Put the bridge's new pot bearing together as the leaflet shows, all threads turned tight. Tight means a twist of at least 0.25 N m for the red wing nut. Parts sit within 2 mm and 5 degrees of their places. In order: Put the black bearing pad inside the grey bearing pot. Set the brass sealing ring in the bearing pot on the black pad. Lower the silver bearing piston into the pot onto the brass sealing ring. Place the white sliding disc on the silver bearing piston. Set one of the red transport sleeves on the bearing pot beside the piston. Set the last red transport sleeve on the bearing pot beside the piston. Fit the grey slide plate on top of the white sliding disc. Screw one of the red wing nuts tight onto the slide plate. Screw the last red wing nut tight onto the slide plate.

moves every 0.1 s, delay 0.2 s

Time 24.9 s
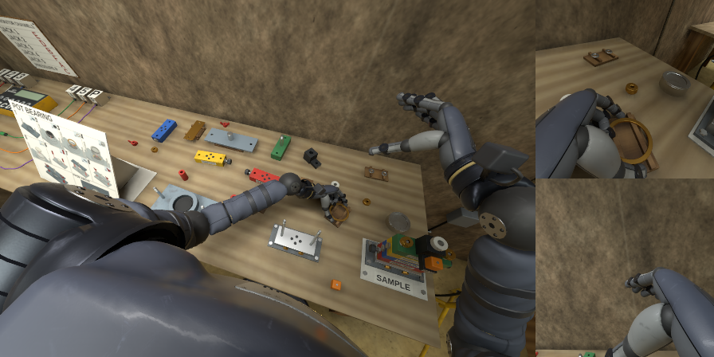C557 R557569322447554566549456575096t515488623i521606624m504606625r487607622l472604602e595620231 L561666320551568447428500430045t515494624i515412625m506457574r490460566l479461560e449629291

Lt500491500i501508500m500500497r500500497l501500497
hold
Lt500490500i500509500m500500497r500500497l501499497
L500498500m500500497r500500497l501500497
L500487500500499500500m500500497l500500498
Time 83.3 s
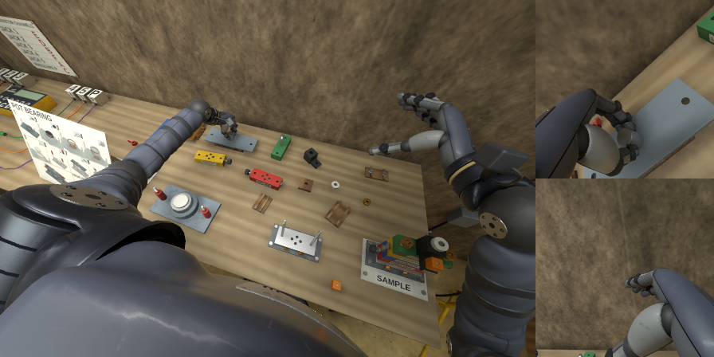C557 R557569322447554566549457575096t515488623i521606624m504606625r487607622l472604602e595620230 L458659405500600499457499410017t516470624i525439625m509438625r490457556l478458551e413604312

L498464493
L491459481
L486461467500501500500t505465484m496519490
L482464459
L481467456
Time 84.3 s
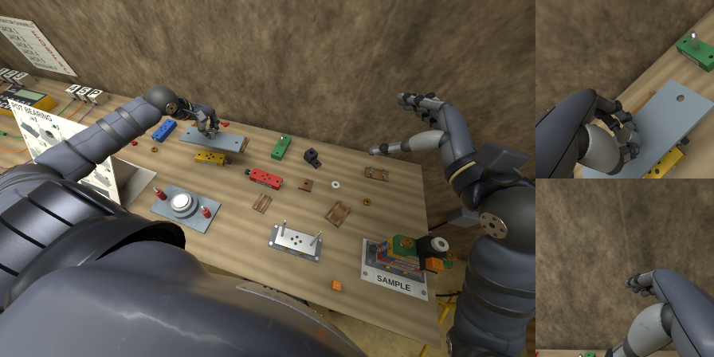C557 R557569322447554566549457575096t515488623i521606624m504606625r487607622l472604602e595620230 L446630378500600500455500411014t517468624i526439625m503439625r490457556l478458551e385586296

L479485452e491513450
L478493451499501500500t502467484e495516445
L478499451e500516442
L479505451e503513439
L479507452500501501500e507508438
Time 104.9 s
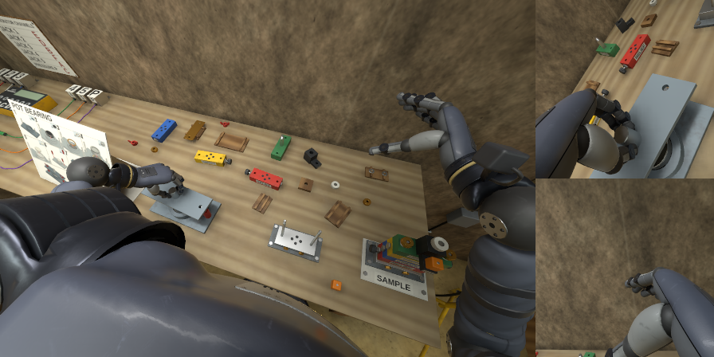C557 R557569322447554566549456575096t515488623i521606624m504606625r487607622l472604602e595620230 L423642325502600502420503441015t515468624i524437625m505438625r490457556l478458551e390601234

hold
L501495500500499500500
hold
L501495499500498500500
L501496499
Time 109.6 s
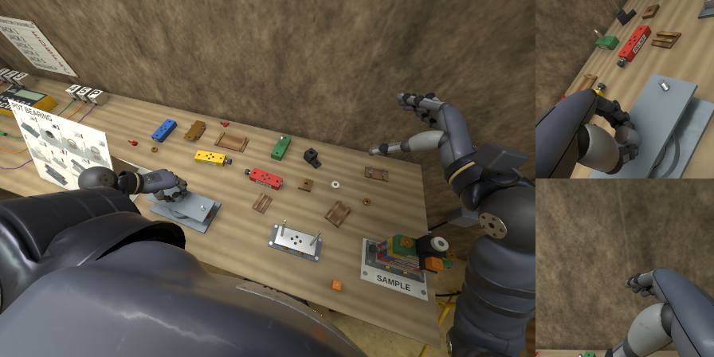C557 R557569322447554566549456575096t515488623i521606624m504606625r487607622l472604602e595620230 L423650325502600503422503437016t515468624i523437625m507438625r490457556l478458551e393604232

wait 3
Lt502467485i497520492
L501499500t501483495i499510497m500507497
Lt500501500i501500500m500499500
Lt500501500i500498500m500498500
Lt500502500i499497500m500497500
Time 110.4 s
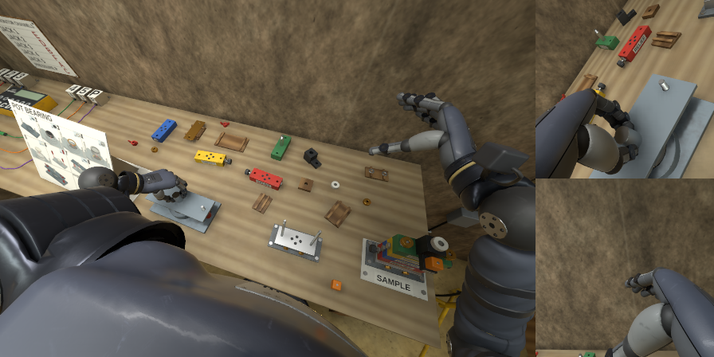C557 R557569322447554566549456575096t515488623i521606624m504606625r487607622l472604602e595620231 L423650325502600503422503437017t515469625i523437625m507438625r490457556l478458551e393604233

L500500499t500502500i499496500m500496500
Lt500509499i500492500m500492500r500502502l500501502
Li501494500r500501504l500501503
Lt500505500r500502507l501502506
Ll500501504
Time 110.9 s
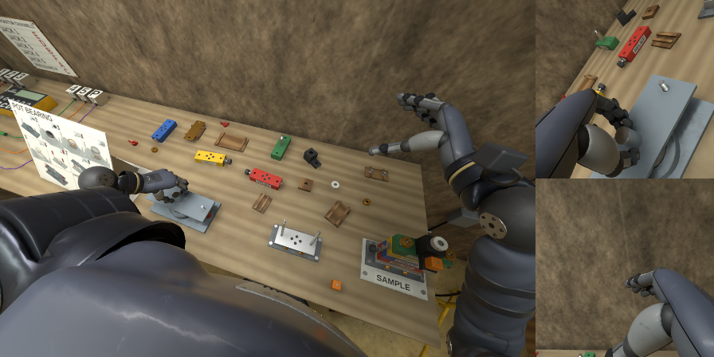C557 R557569322447554566549456575096t515488623i521606624m504606625r487607622l472604602e594620231 L423649325502600503422503437032t515476624i523430625m507430625r490458557l478459552e393604233

Lr500500504
Lr500500502l500500502
Lr500500502
L498496504
L494489510r500501501l501500501
L495480518r500501501l501500501
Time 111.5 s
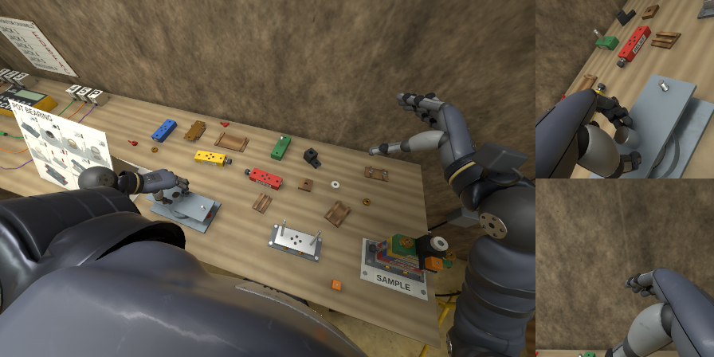C557 R557569322447554566549456575096t515488623i521606624m504606625r487607622l472604602e594620231 L423650325502600503422503437037t515479625i524428625m507428625r490459564l478460558e393604233

L500474525499500500500
L507475527l500501501
L513481526
L514487521
L510492516
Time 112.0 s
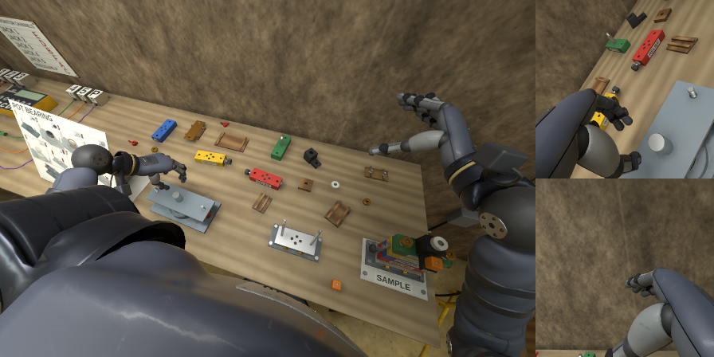C557 R557569322447554566549456575096t515488623i521606624m504606625r487607622l472604602e595620231 L423640335502600502422503437037t515479625i524428625m507428625r490460566l479461559e387602244

L505496509
L501498504
hold
hold
hold
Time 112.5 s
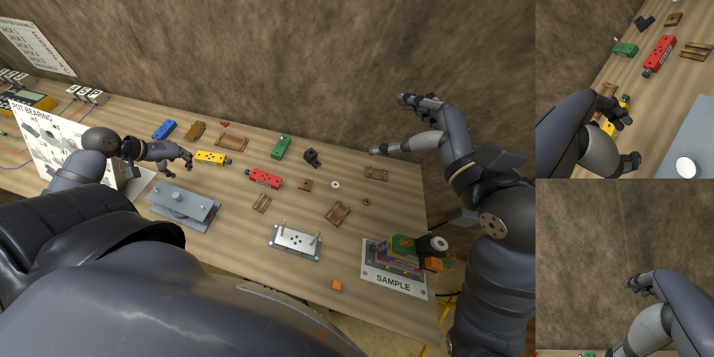C557 R557569322447554566549456575096t515488623i521606624m504606625r487607622l472604602e595620231 L427636342502600502422502437037t515479625i524428625m507428625r490460566l478461559e385602254

hold
hold
L500501500
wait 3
Lt500501500i500498501m499501500
L500500500t500508501i498489502m499511494
Lt500520501i496477501m498524477
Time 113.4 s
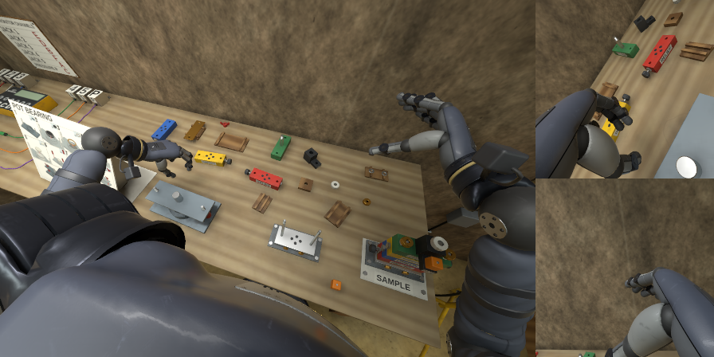C557 R557569322447554566549456575096t515488623i521606624m504606625r487607622l472604602e594620231 L427636342502600502422503437037t515479625i524428625m507428625r490460566l478461559e385602253

Lt500527499i493473498m500527458
Lt500525497i494479496m502517461
Lt501515497i496489497m501503477
Lm500500490
Lm500500495
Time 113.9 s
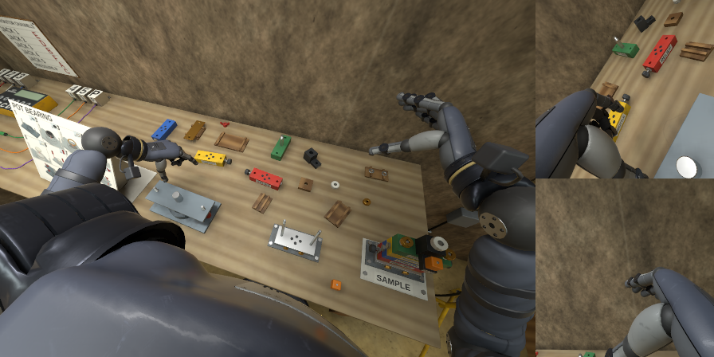C557 R557569322447554566549456575096t515488623i521606624m504606625r487607622l472604602e595620231 L427636342502600502422503437066t514508624i517397624m506457581r490460566l478461559e385602254

Lt500501500
Lm500500499
hold
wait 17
L500486500500499500500t500493502i499506502
L500473503500497499500t500484502i499517502
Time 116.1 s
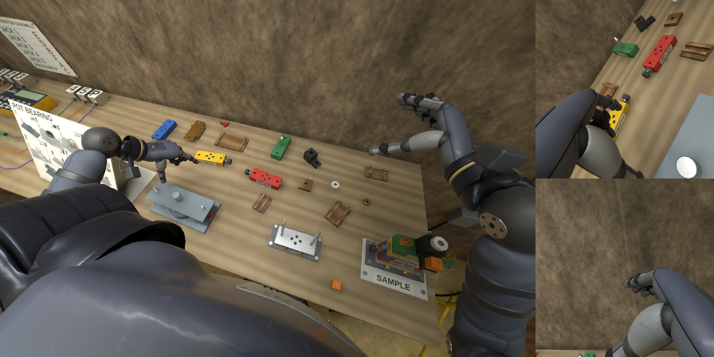C557 R557569322447554566549456575096t515488623i521606624m504606625r487607622l472604602e595620231 L427636342502600502422503437072t515512623i516394624m506457574r490460566l478461559e385602254

L503471517500490497500t500484501
L507476535499482495500i500511500
L509482547499478493500t500492499i500508499
L509487552499478493500t500488500i500510500
L510490552499478493500t500488500i500511500
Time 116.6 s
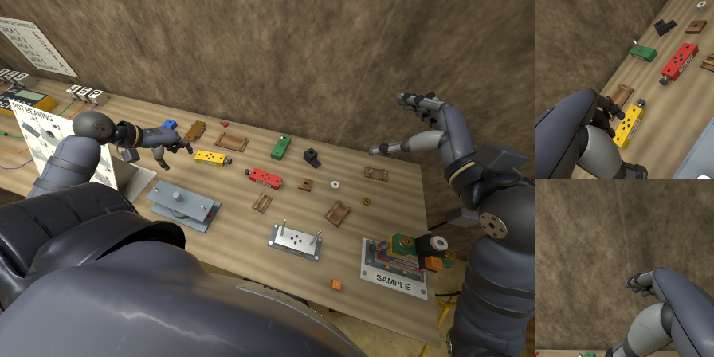C557 R557568322447553566549456575096t515488623i521606624m504606625r487607622l472604602e595620231 L428625350505600502432505427047t515496625i515412626m506457574r490460566l478461559e384600261

L510490552500477493500t500490500i501508500m500500499
L510493552500477493500t500500499i500503500m500500499
L510498552500478493500t500501500i500504500m499500500
L510506552500478493500t501488498i501515497m500500498r500499498l501499499
L510513551500477493500t500498501i500499500m500500501r500500501l501500500
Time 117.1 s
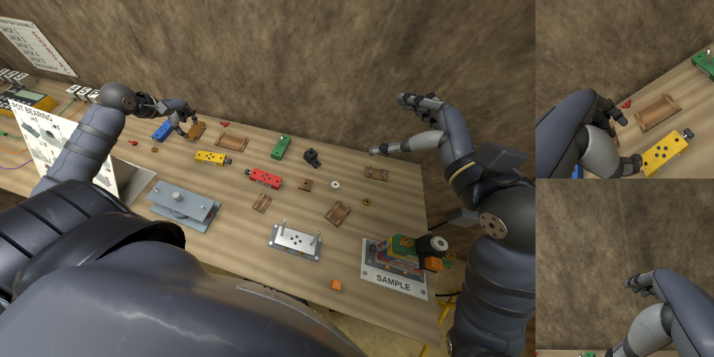C557 R557569322447554566549456575096t515488623i521606624m504606625r487607622l472604602e595620231 L434619377517598505468510406027t515483624i515424626m506457574r490460566l478461559e386599283

L510520549500477493500r500500501
L510525547500477493500t499505501i499492501l500500501
L510528546499477493500
L511529545499478494500
L511530545500478494500
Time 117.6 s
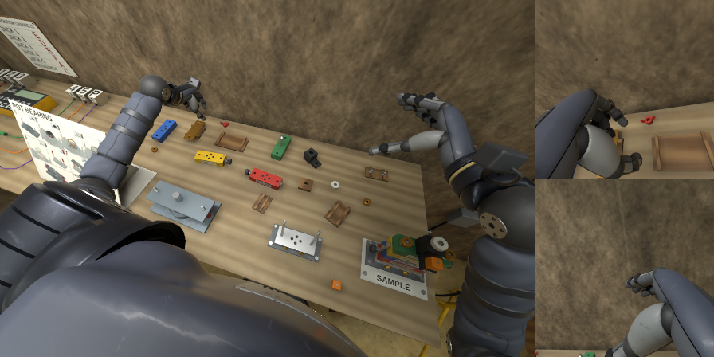C557 R557569322447554566549456575096t515488623i521606624m504606625r487607622l472604602e595620231 L439628407527595514514510402026t515482625i515425625m506457575r490460566l479461560e405605304

L511531544500477494500
L510537537499477493500
L508543528499478493500
L505544514500481495500
L503540503500484496500
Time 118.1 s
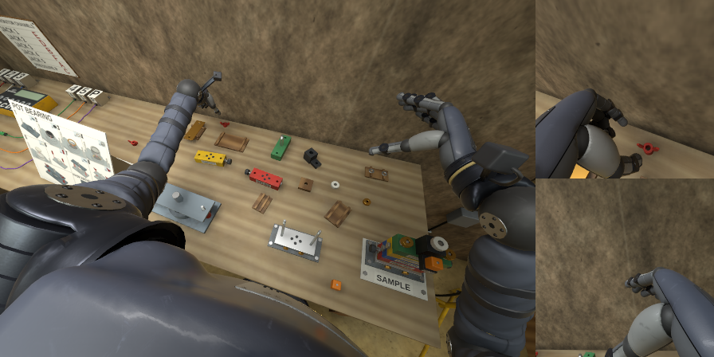C557 R557569322447554566549456575096t515488623i521606624m504606625r487607622l472604602e594620231 L443642428532592523550504413027t515482625i515425625m506457575r490460566l479461560e425608316

L502532498500489497500
L501522498500495499500
L500511499
hold
hold
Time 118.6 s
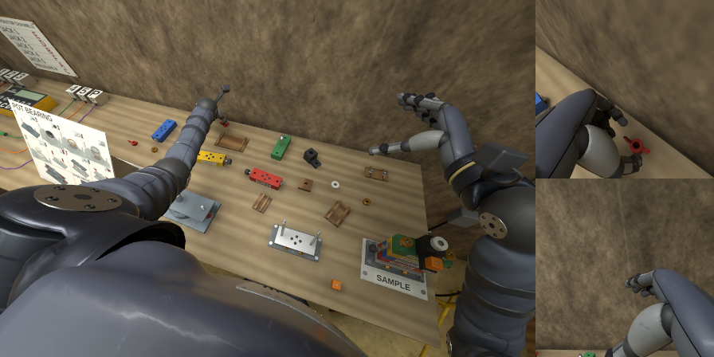C557 R557569322447554566549456575096t515488623i521606624m504606625r487607622l472604602e594620231 L444660431532590530569500428027t515482625i515425625m506457575r490460566l479461560e437609319

hold
L502506500t500494500i500505500
L503512502
L504515503t500494500i500505500
L503513503t500495500i500505500
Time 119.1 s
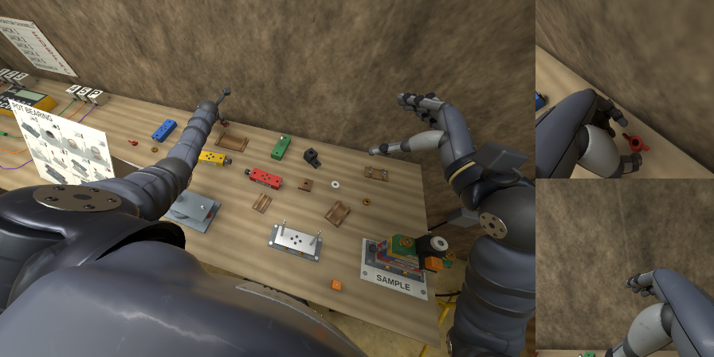C557 R557569322447554566549456575096t515488623i521606624m504606625r487607622l472604602e595620231 L445663432532590530569500428023t515479625i515427625m506457575r490460566l479461560e438609319

L502511501t500495500i500505500
L502507501t500495500i500505500
L501504500t500495500i500505500
Lt500495500i500505500
Lt500494500i500506500
